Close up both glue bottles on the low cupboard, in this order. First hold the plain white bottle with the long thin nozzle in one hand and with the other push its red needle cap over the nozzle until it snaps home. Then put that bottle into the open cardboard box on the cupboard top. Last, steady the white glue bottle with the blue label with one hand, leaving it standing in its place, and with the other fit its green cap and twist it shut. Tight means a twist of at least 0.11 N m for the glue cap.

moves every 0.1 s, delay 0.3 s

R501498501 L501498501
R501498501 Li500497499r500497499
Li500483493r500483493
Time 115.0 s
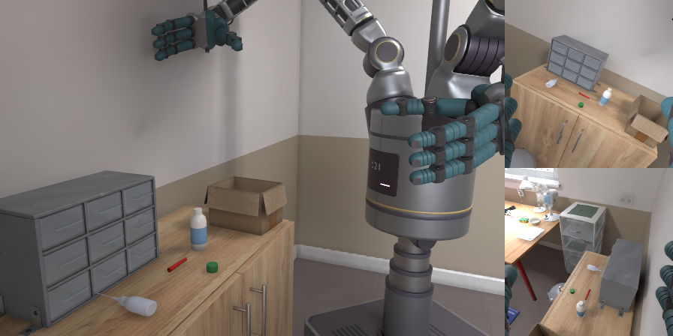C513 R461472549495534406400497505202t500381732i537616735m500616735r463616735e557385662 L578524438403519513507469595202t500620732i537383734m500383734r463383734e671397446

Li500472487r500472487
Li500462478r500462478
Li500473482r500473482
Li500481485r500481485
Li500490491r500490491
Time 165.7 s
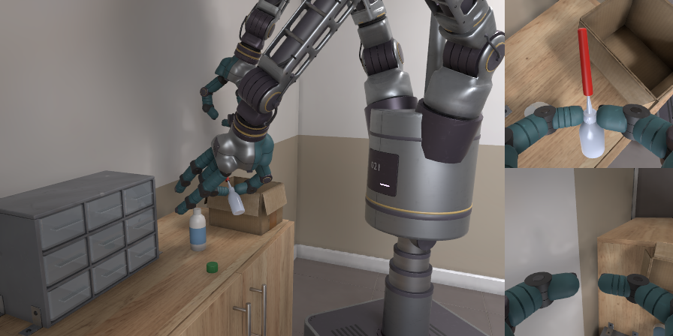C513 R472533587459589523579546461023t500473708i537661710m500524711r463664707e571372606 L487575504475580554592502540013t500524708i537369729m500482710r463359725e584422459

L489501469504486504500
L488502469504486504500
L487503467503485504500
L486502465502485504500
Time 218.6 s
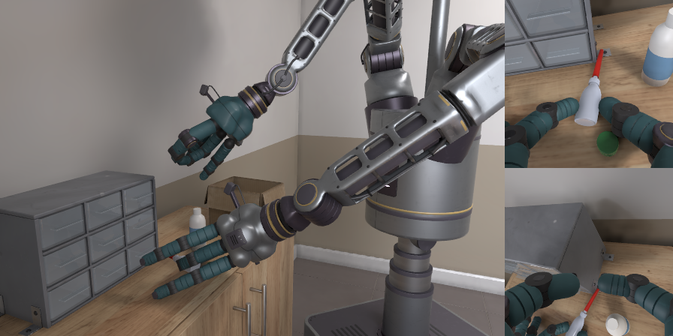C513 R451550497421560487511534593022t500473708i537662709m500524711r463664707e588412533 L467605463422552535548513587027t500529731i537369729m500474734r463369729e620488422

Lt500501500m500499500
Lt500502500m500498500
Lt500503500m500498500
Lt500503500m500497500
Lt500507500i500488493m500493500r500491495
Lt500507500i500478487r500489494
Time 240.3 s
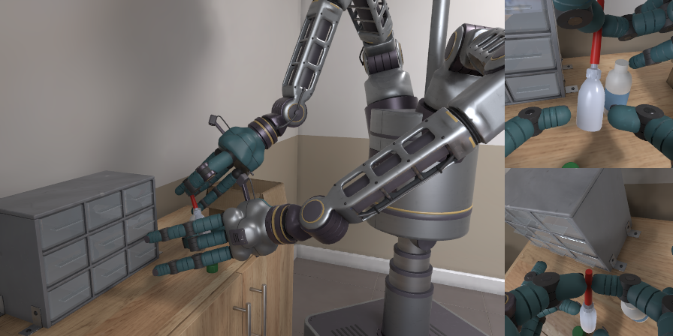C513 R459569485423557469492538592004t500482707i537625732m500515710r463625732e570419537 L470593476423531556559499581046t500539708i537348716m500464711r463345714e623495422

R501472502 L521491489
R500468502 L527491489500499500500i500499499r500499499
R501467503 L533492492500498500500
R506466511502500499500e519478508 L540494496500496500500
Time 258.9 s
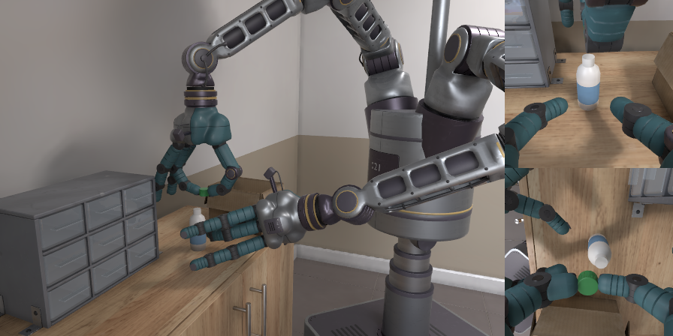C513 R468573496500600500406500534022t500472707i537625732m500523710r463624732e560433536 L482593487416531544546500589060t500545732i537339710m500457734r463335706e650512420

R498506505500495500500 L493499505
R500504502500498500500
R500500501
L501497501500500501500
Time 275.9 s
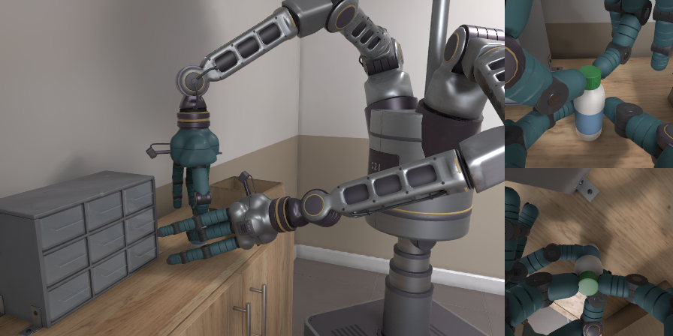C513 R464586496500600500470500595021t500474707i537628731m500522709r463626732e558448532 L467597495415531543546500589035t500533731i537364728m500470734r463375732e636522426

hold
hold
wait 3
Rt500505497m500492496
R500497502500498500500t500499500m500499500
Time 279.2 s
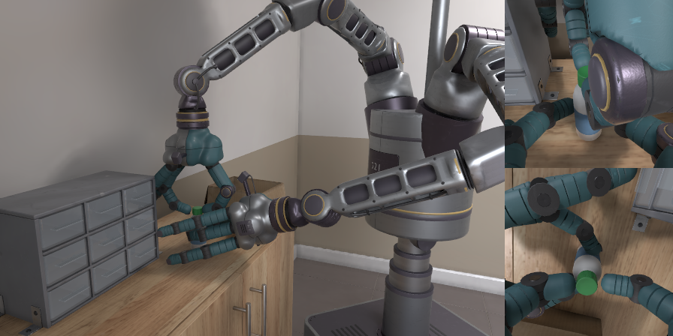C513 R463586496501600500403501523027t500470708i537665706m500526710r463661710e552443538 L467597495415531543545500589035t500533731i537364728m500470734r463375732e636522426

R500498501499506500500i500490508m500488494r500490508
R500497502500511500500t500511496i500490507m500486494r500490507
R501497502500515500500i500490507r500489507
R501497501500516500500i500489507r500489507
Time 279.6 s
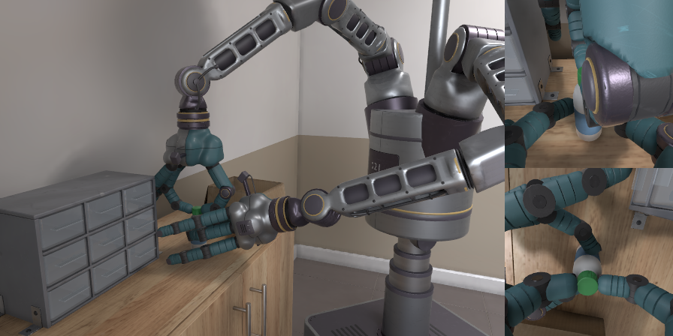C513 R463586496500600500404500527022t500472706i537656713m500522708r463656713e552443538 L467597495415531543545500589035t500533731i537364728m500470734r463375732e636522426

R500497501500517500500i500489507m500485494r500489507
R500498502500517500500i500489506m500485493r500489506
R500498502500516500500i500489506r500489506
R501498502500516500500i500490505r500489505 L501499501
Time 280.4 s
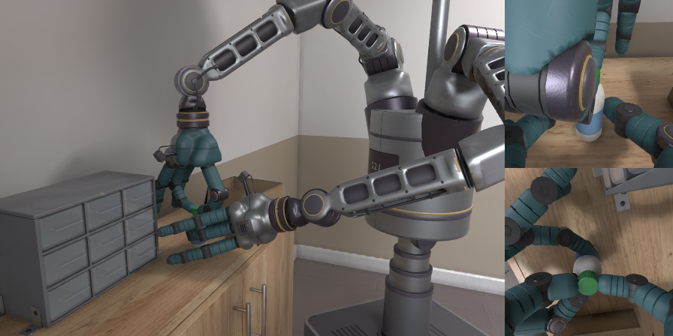C513 R463586497500600500425500566021t500473707i537631729m500522709r463630729e554445535 L467597495415531544546500589035t500533731i537364728m500470734r463375732e636521425

R500498501500516501500
R501498502500516500500
R501498502500517500500e501510496
R501498502500517500500
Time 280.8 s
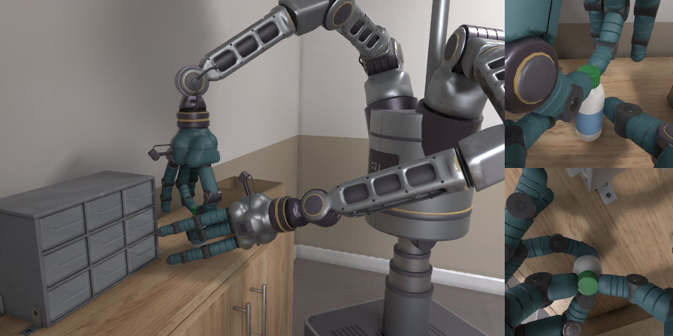C513 R463586497500600500444500583021t500473707i537625732m500522709r463625732e556447533 L467597495416531544546500589035t500533731i537364728m500469734r463375732e636521425

R501498501500494500500 L501498501500500500500
hold
R499498501
hold
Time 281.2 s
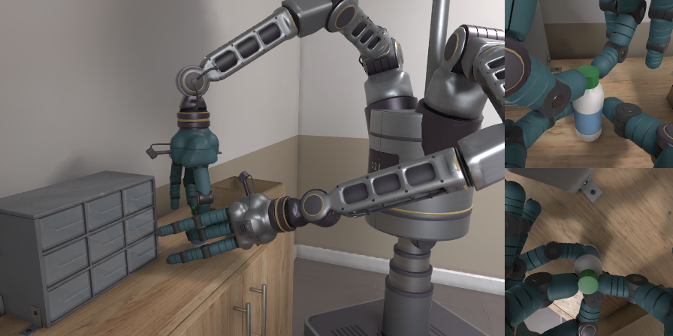C513 R464586497500600500466500594021t500473707i537625732m500522709r463625732e558448532 L467597495416531544546500589035t500532731i537364728m500469734r463375732e635521425

hold
R500498501500503500500
R500498501499506500500
R500498501499507500500
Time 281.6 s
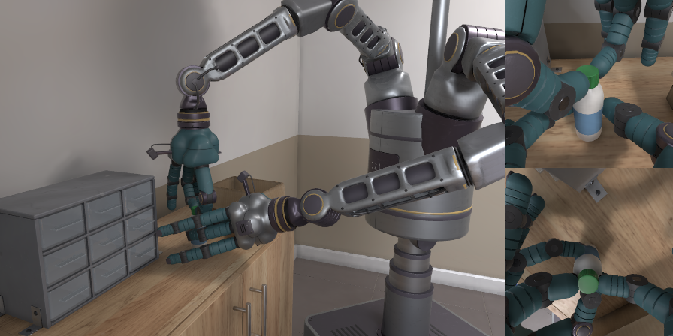C513 R464586497500600500456500590021t500473707i537625732m500522709r463625732e557448532 L467597495416531544546499589035t500532731i537364728m500469734r463375732e635520425

R500498501500507500500
R500498501500508500500
R500498501500507500500
R500498501500504500500
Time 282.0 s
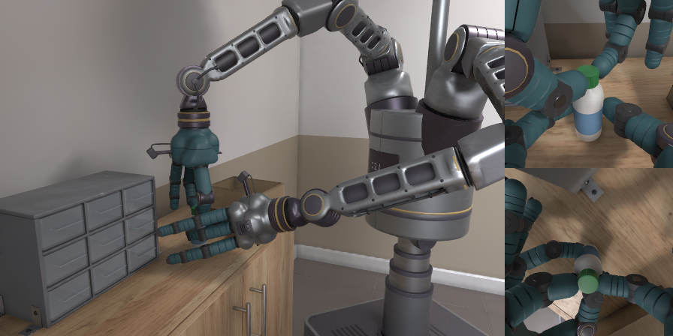C513 R464586497500600500463500593021t500473707i537625732m500522709r463625732e558448532 L467597495416531544546499589035t500532731i537364728m500469734r463375732e635520425

hold
hold
L501498501500500500500
hold
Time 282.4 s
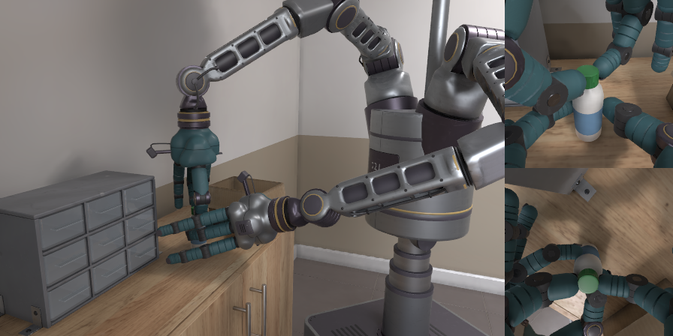C513 R464586497500600500472500596021t500473707i537625732m500522709r463625732e558448531 L467597495416531545547500588035t500532731i537364728m500469735r463375732e635520425

hold
L501498501
Rt500508496i500499501m500487494 Lt500482494m500531488r500501500
Rt500504499i500499500m500494498 Lt500492498i500497499m500514496
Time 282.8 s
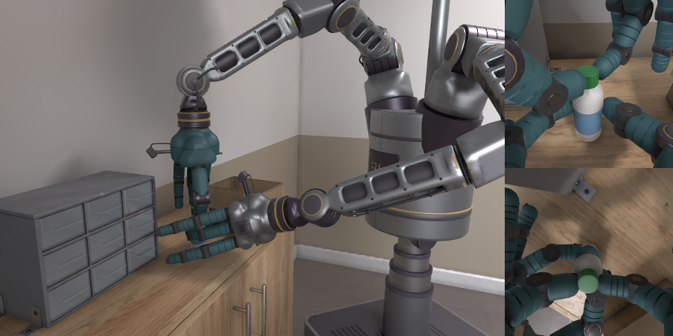C513 R464586497500600500472500596021t500473707i537625732m500522709r463625732e558448531 L467597495416531545547499588035t500532731i537364728m500469735r463375732e634519425

Rt500499500i500500499m500500501 Lt500501500i500499500m500500501r500499500
Ri500501500m500501500 Lt500501500m500499500r500499500
Rt500498499i500501500m500501499 Lt500502500i500503502m500499499
Rt500498499m500502499 Lt500502500i500504502m500499499
Rt500495500i500502499m500504500r500503499 Lt500505500i500495497m500497499r500493497
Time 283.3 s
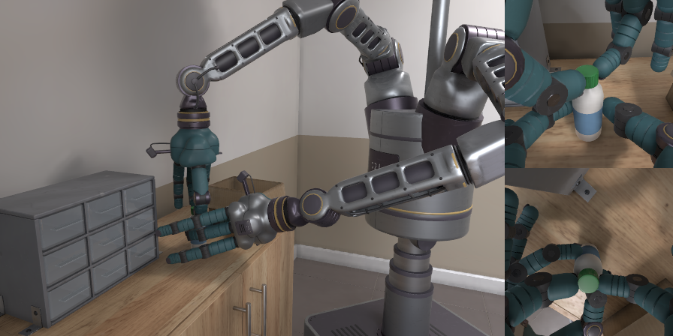C513 R464586497500600500471500596022t500473707i537624732m500523710r463625732e558448531 L467597495416531545547499588037t500532731i537364728m500467735r463376732e634519425

Rt500492501i500520489m500509500r500519490 Lt500511500i500483489m500493499r500478488
Ri500522488m500507501r500527485 Li500478484r500473484
Rt500496501i500522487r500526484 Lt500506501i500483487m500496500r500474482
Rt500499500i500519486r500521485 Li500488490r500483487
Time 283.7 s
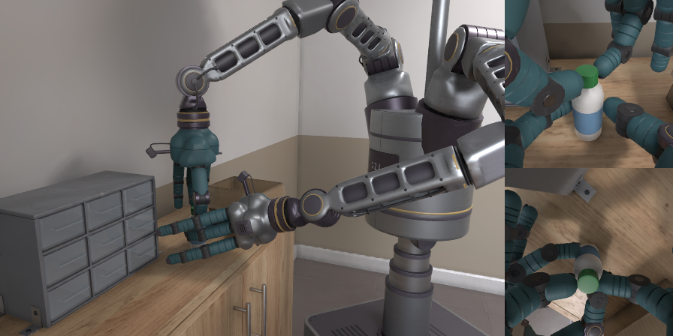C513 R464586497500600500472500596027t500470707i537626732m500526709r463625731e558448531 L467597495416531545547499588043t500535731i537366729m500464735r463374732e635520425

Ri500516487r500514489 Li500490492r500488490
Ri500512490 Li500493494r500493494
Ri500507495r500505496
Li500499499r500498498
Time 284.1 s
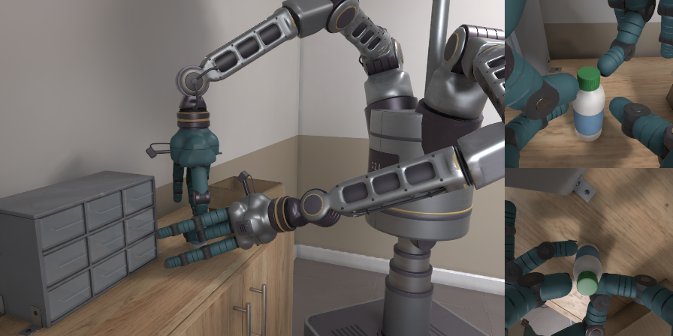C513 R464586497500600500472500596040t500464708i537651717m500532710r463654715e558448531 L467597495416531545547500588058t500544732i537344713m500458734r463344713e635520425

R501492502 Li500495496
R501483502i500499500 L501498501
R502474501 L507495498i500497497
R503470500i500502498 L515492494
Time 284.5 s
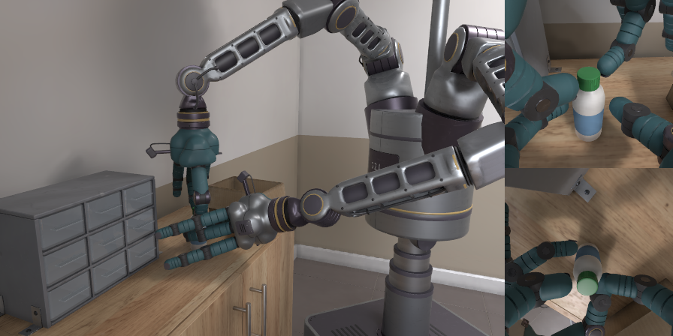C513 R464586497500600500472500596040t500464707i537665706m500532710r463664707e558448531 L467597495416531545547499588058t500544732i537340711m500458735r463337707e635520425

R506467500i500504496 L522489490
R507464499i500504496 L526486488
R508465498i500506494 L530482487500500500500
R507469499i500506494 L534480484
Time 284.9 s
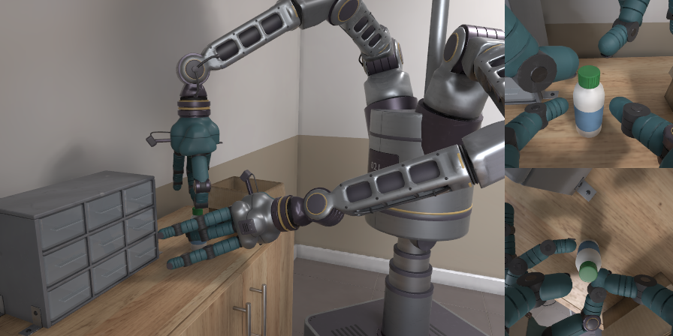C513 R464577496500600499472500596040t500464707i537658712m500532710r463664707e560442532 L470596494416531544546500589058t500544732i537335706m500458735r463336707e638519424

R507475499i500506494 L533480485
R504481499i500506494 L529481486
R503489500 L523484490
Ri500507494 L517488493
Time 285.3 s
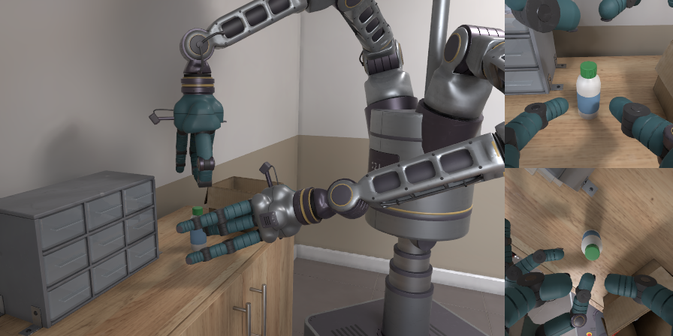C513 R467564495500600500472500596040t500464707i537658712m500532710r463664707e565434532 L482589487415531543545500589058t500544732i537335706m500458735r463336707e651512420

L510492496
hold
hold
hold
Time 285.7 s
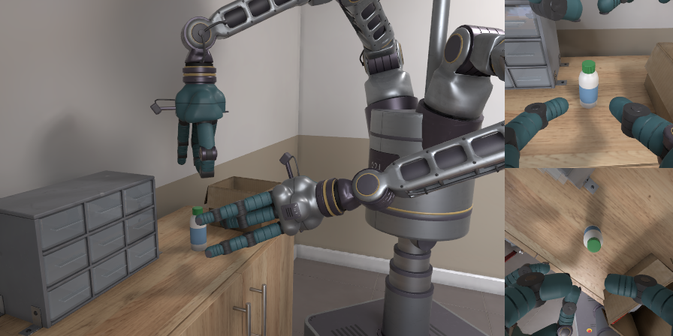C513 R468559495500600500472500596040t500464707i537658712m500532710r463664707e566431533 L493583482415532543545500589058t500544732i537335706m500458735r463336707e661503417

hold
hold
hold
hold
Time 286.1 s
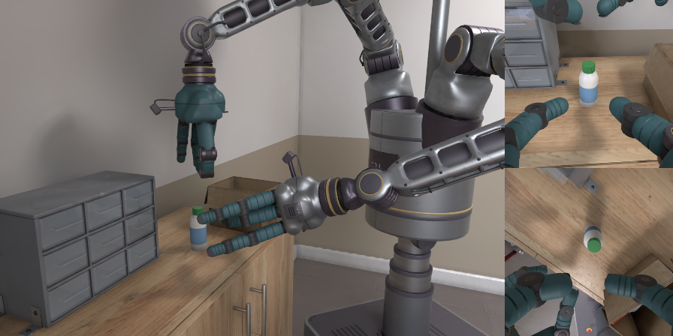C513 R468559495500600500472500596040t500464707i537664707m500532710r463664707e566431533 L493582481416531544546500589058t500544732i537335706m500458735r463336707e661501417

hold
hold
hold
hold
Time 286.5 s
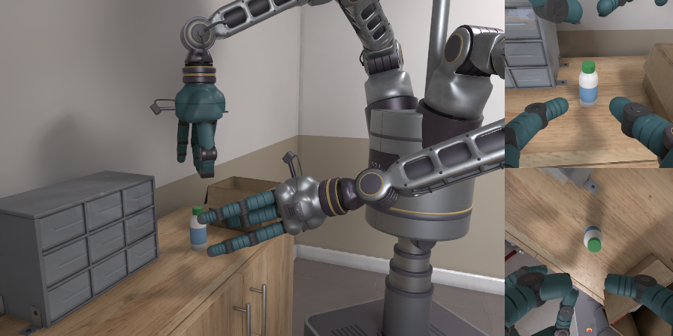C513 R468559495500600500472500596040t500464707i537664707m500532710r463664707e566431533 L494582481416531544546500589058t500544732i537335706m500458735r463336707e661501417

hold
hold
hold
hold
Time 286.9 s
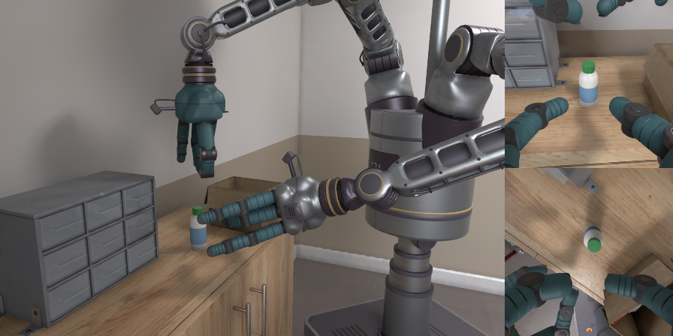C513 R468559495500600500472500596040t500464707i537664707m500532710r463664707e566431533 L494582481416531544546500589058t500544732i537335706m500458735r463336707e661501417

done
